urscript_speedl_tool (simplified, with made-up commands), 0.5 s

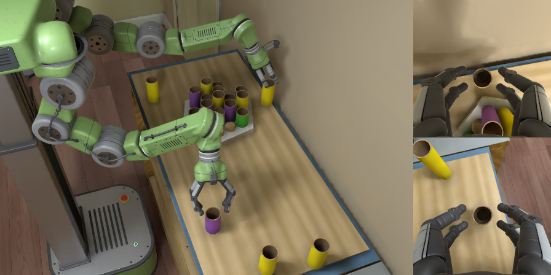R 16 1042 686, 6 88 -46, -99 0 -13, 56, tips 18 -36 147, 18 36 147, -18 36 147, -18 -36 146. L 232 1023 1251, 47 88 7, 14 0 -99, 56, tips 19 36 146, 18 -36 146, -18 -36 147, -18 37 147. Base. Camera 1165, 0 74 68, 100 0 0

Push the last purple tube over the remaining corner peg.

right: speedl(in_tool([-0.026, 0.000, 0.056, 0.00, 0.00, 0.00]), a=5)
right: rq_move(173)
right: set_thumb([0.000, 0.017, 0.000])
right: set_index([0.000, -0.018, 0.000])
right: set_middle([0.000, -0.017, 0.000])
right: set_ring([0.000, 0.015, 0.000])
left: speedl(in_tool([0.000, 0.000, 0.000, 0.00, 0.00, 0.00]), a=5)
left: rq_move(140)
left: set_thumb([0.000, 0.000, 0.000])
left: set_index([0.000, 0.000, 0.000])
left: set_middle([0.000, 0.000, 0.000])
left: set_ring([0.000, 0.000, 0.000])
set_base([0.000, 0.000, 0.000])
